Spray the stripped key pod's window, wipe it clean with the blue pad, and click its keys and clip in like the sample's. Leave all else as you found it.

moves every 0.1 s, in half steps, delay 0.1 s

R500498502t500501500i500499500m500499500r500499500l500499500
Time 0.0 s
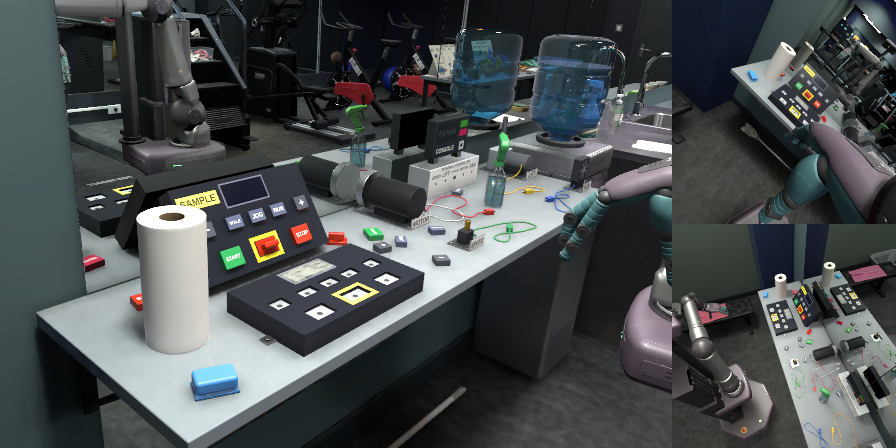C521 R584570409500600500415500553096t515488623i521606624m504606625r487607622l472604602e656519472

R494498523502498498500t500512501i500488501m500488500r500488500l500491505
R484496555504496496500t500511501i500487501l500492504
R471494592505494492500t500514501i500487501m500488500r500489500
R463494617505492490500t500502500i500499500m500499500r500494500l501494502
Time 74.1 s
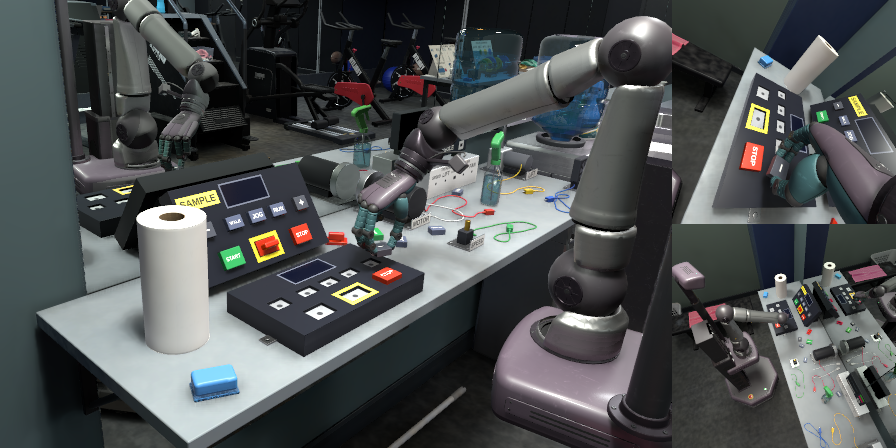C521 R524608502500600500411500454027t515525624i524567625m506567625r490542556l478542551e602516463

R393498408500476502500
R394500406500476502500
R394498406500476502500
R394498406500476500500
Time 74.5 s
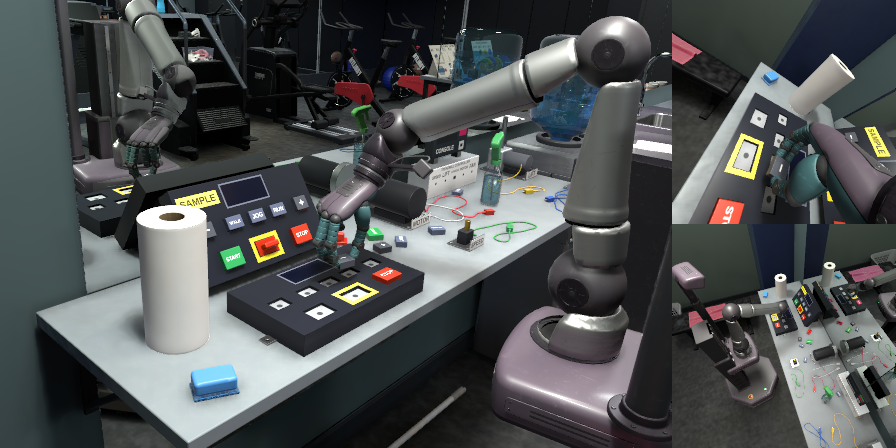C521 R504608485500600500419500441027t515525624i524567625m506567625r490542556l478542551e596516469

R397500410498476500500
R401506413498476502500
R416514426498480502500
R440522444500484502500
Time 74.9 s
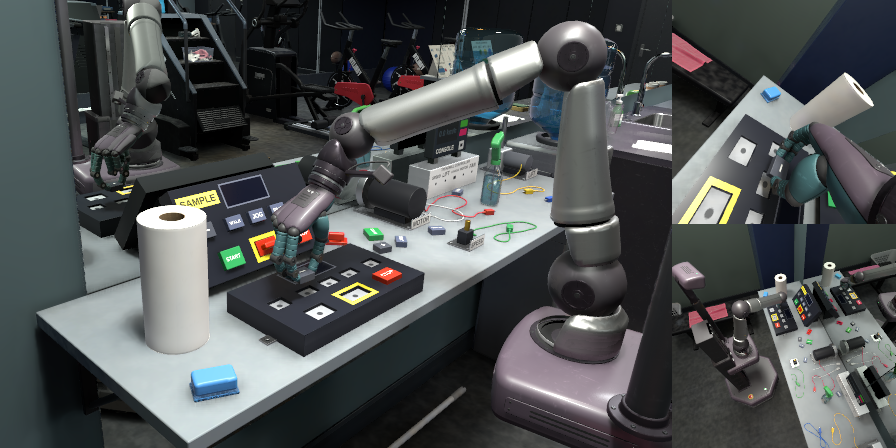C521 R487608470500600500428500431027t515525624i524567625m506567625r490542556l478542551e584518475

R463524465500488502500
R483522481
R494514494
R500508498
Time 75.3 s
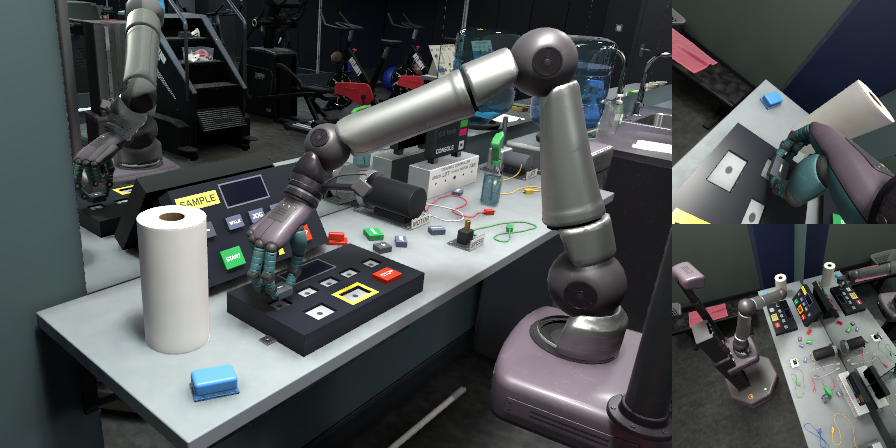C521 R481612464500600500433500426027t515525624i524567625m506567625r490542556l478542551e576521478

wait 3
R502498502
hold
hold
R504496504
hold
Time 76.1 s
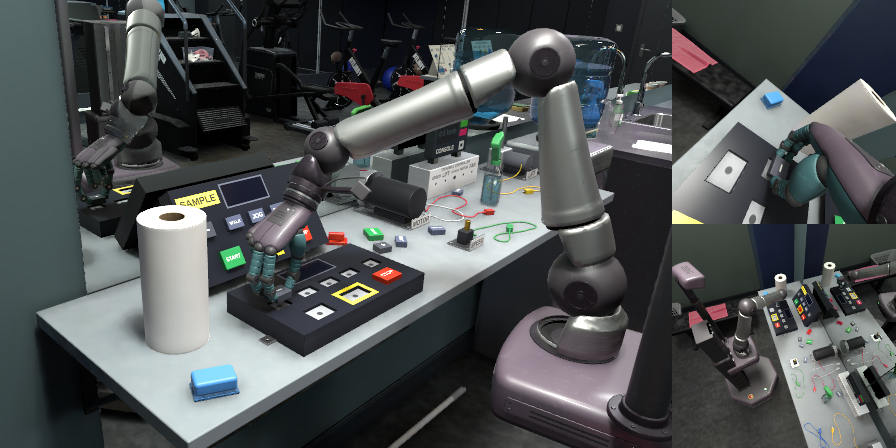C521 R481613464500600500433500426027t515525624i524567625m506567625r490542556l478542551e575522479

hold
hold
hold
R502506500
R502512498500502500500
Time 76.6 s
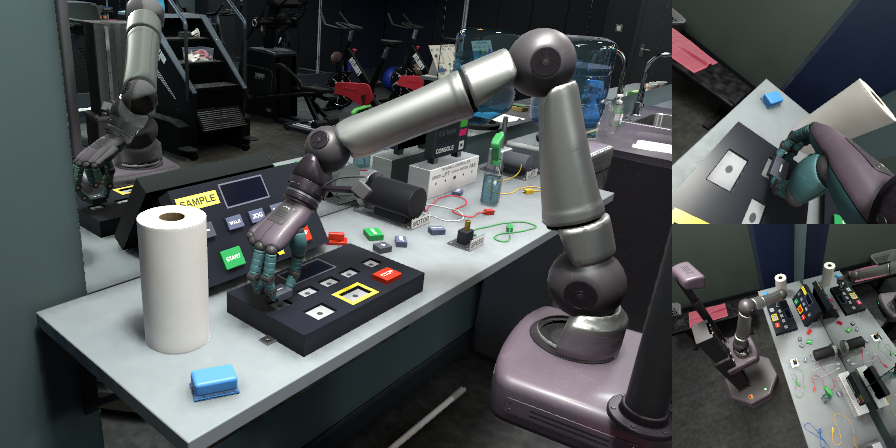C521 R481613465500600500433500426027t515525624i524567625m506567625r490542556l478542551e575522479

R504518498
R504518498
hold
R502506500
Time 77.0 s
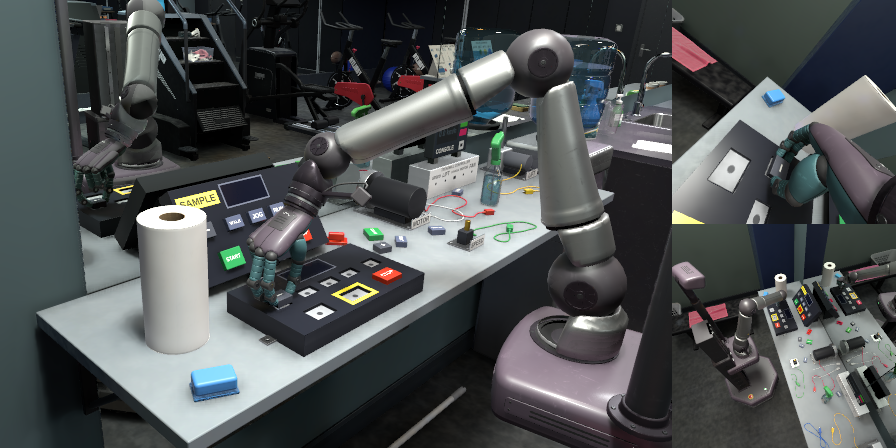C521 R481615464500600500432500427027t515525624i524567625m506567625r490542556l478542551e575522479

hold
hold
hold
Rt501510498i499494499m500495498r500501500
R502500502t500503500i500498500m500498500
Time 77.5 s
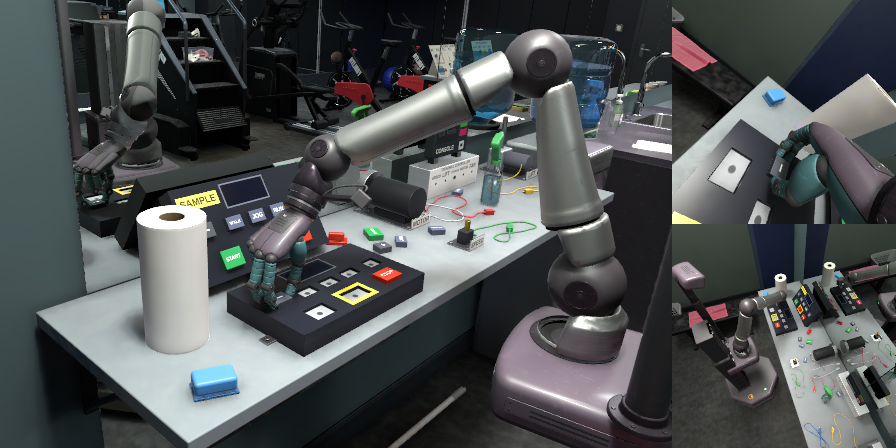C521 R481616464500600500432500427027t515525624i524567625m506567625r490542556l478542551e574522479

R502498502t500499500i500501500m500501500r500499500
R502494502t500497500i500503500m500503500r500499500
R502482502t500495500i500505500m500505500
R504470502t500495500i500506500m500507500r500499504l500498503
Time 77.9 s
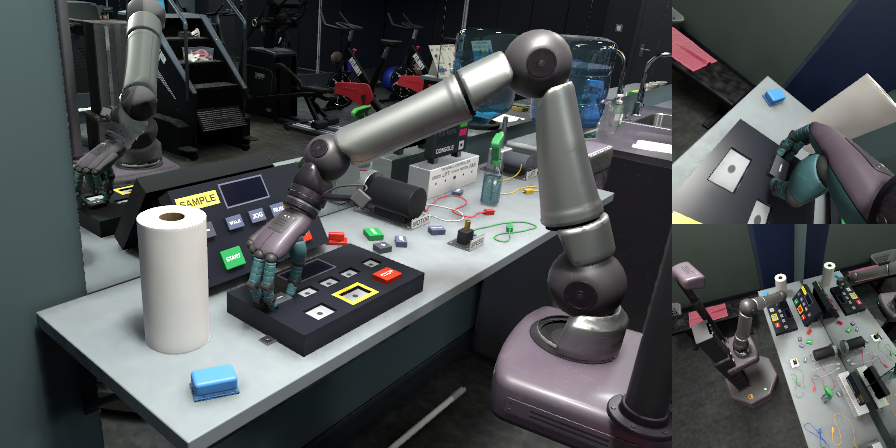C521 R481616464500600500432500427032t515522624i524569625m506569625r490542556l478542551e574522479

R513466511504500496500t500498500m500505500l500499503
R522472520508500493500m500502500r500499507l501498506
R526488528507500491500l500499504
R526506528508500493500r500500504l500500503
